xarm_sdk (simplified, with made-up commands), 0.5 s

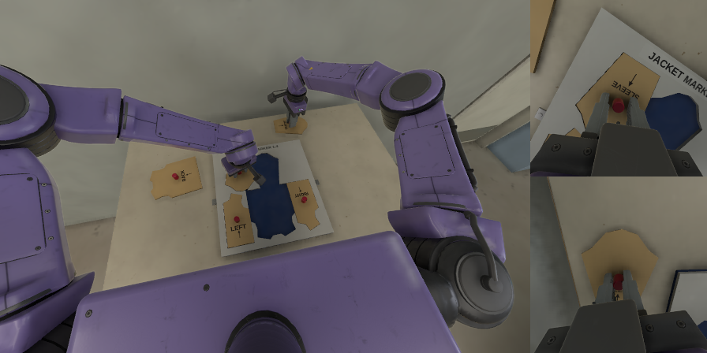R 638 -225 21, 0 0 -100, -98 -17 0, 16. L 442 17 30, 24 10 -97, 38 -93 0, 30. Base. Head -11 62. Camera 113 -12 585, 46 -9 -88, -19 -98 0
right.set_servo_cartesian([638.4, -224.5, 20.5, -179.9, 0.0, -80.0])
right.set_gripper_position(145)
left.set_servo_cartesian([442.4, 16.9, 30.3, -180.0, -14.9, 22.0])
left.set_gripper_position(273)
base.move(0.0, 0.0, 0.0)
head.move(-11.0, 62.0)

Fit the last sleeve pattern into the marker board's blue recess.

right.set_servo_cartesian([637.7, -224.5, 43.3, -179.9, 0.0, -79.5])
right.set_gripper_position(0)
left.set_servo_cartesian([442.3, 18.9, 52.5, -179.9, -15.0, 22.0])
left.set_gripper_position(411)
